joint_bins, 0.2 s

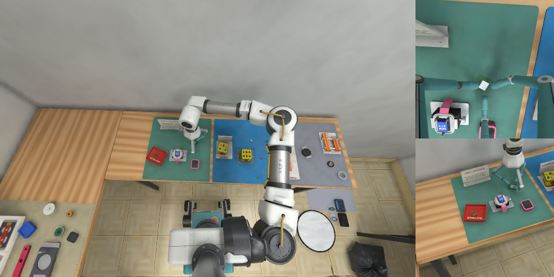R joints 108 16 -107 91 -80 76 13, 507 63 -5, 0 0 -100, -52 -86 -1, 27, tips 0 -20 168, 17 10 168, -17 10 168. Torso joints 265. Camera 135 -6 914, 40 -1 -92, -3 -100 0

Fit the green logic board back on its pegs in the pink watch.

128 128 128 128 128 128 128 40 128 128 128 128 128 128 128 128 128 128
